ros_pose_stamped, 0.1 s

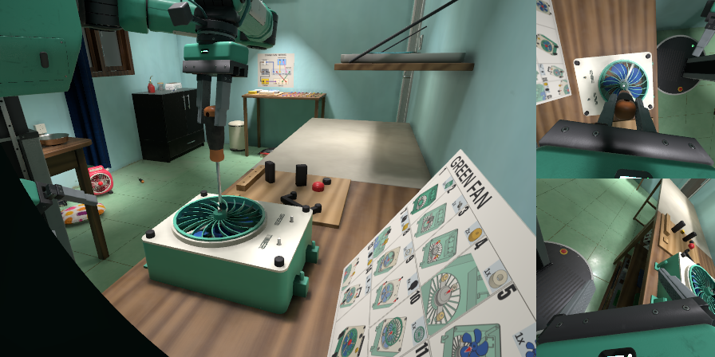R 268 -3 863, -13 81 -57, 60 52 61, 110. L 507 175 1057, 1 -19 -98, -100 0 -1, 31. Base. Camera 894 -204 1153, -53 76 -37, 82 57 -1
right_pose: {position: {x: 0.2678, y: -0.0030, z: 0.8629}, orientation: {x: -0.251, y: -0.849, z: -0.418, w: 0.203}}
right_gripper: {position: 0.1100}
left_pose: {position: {x: 0.5067, y: 0.1751, z: 1.0570}, orientation: {x: 0.703, y: -0.705, z: 0.070, w: 0.066}}
left_gripper: {position: 0.0311}
base: {forward: 0.0000, left: 0.0000, turn_left: 0.000}

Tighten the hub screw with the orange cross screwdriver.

right_pose: {position: {x: 0.2679, y: -0.0032, z: 0.8632}, orientation: {x: -0.251, y: -0.849, z: -0.418, w: 0.203}}
left_pose: {position: {x: 0.5069, y: 0.1755, z: 1.0569}, orientation: {x: 0.812, y: -0.576, z: 0.080, w: 0.054}}
left_gripper: {position: 0.0218}
base: {forward: -0.0001, left: 0.0000, turn_left: 0.000}
